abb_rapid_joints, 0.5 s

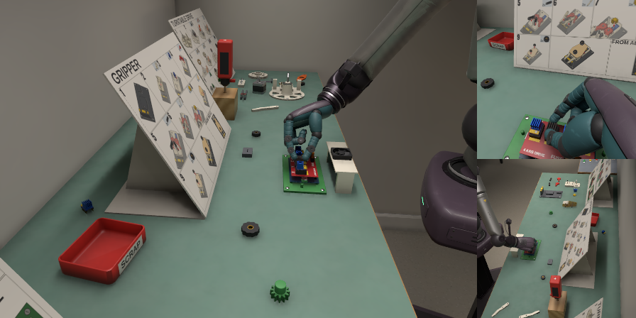R joints -13 17 -30 130 -95 -59 95, 414 103 902, -17 62 -77, 95 31 4, 2, tips 15 34 124, 16 58 125, 6 44 67, -10 40 59, -21 40 54. Torso joints 580. Base. Camera 237 800 1259, 37 -80 -46, -91 -43 1
MoveAbsJ [-12.9,17.4,-29.8,129.7,-94.9,-59.0,95.4], vmax, fine, tool0;
g_MoveTo 2.0;
Set_thumb [14.8,33.8,123.9];
Set_index [15.9,57.7,125.3];
Set_middle [6.4,43.8,67.2];
Set_ring [-9.7,40.0,59.5];
Set_little [-21.0,39.5,53.8];
Set_torso [580.2];
Set_base [0.0,0.0,0.0];

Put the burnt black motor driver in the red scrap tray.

MoveAbsJ [-14.2,11.5,-30.7,128.5,-100.8,-58.0,103.2], vmax, fine, tool0;
g_MoveTo 0.0;
Set_thumb [15.4,40.1,122.0];
Set_index [16.9,51.2,123.1];
Set_middle [6.4,44.9,64.5];
Set_ring [-10.6,42.7,57.0];
Set_little [-21.1,40.7,52.2];
